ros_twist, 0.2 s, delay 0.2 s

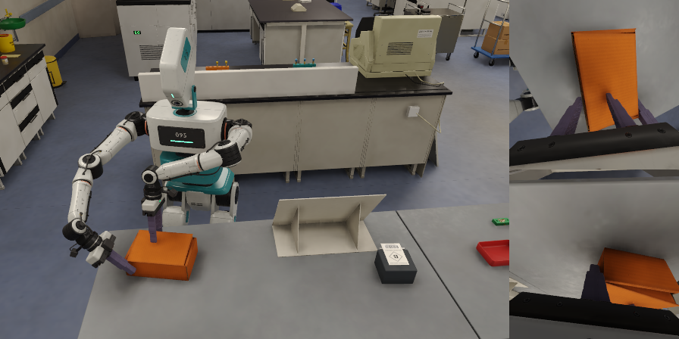R 610 -80 50, -7 63 -77, -99 -12 0, 0. L 462 -31 100, 22 2 -98, 97 6 22, 58. Base. Camera 1526 520 1164, -83 -12 -55, -15 99 1

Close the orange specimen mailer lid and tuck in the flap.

right_twist: {linear: {x: 0.000, y: 0.000, z: 0.000}, angular: {x: 0.00, y: 0.00, z: 0.00}}
right_gripper: {position: 0.000}
left_twist: {linear: {x: 0.004, y: 0.003, z: -0.020}, angular: {x: 0.00, y: 0.29, z: 0.00}}
left_gripper: {position: 0.056}
cmd_vel: {linear: {x: 0.000, y: 0.000}, angular: {z: 0.00}}
